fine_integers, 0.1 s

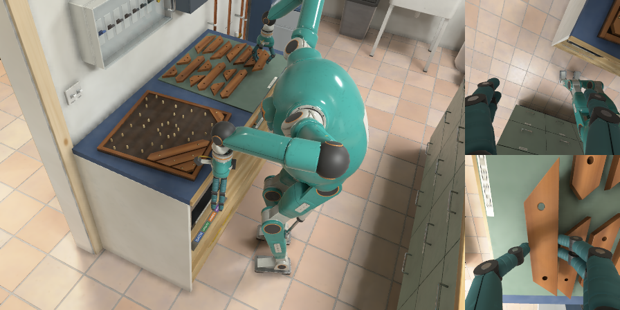R 198 -623 61, 1 -1 -100, 97 -24 2, 38, tips 0 -27 145, 12 29 146, -12 29 146. L 301 415 225, 0 -1 -100, 0 -100 1, 126, tips 0 75 145, 12 -74 147, -12 -74 147. Base. Camera 238 1226 1209, 3 -70 -71, -99 -10 6
19808,-62297,6092,24616,19278,112,3837,0,-2651,14484,1152,2900,14615,-1151,2892,14626,30054,41457,22492,31359,-5,33,12610,0,7514,14545,1151,-7404,14656,-1152,-7404,14655,0,0,0

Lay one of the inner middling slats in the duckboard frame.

22897,-57323,6992,22754,21454,133,2392,0,-701,13806,1151,1404,14220,-1152,1423,14282,30093,41462,22450,31352,-9,22,12610,0,7514,14545,1151,-7404,14656,-1151,-7404,14655,0,5,0
